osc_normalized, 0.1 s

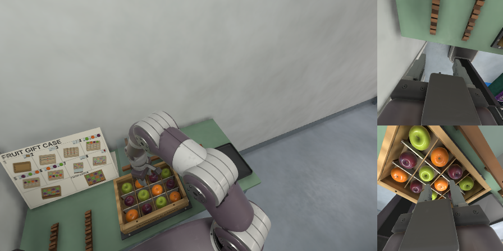R 441 5 129, -1 0 -100, 79 -61 -1, 46. L 243 408 169, 0 0 -100, 0 -100 0, 70. Base. Camera 15 -30 884, 63 -28 -72, -40 -92 0

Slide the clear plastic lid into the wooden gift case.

[0.075, -0.027, 0.014, 0.005, -0.003, 0.106, 0.06, 0.000, 0.000, 0.000, 0.000, 0.000, 0.000, -0.48, 0.000, 0.000, 0.000]
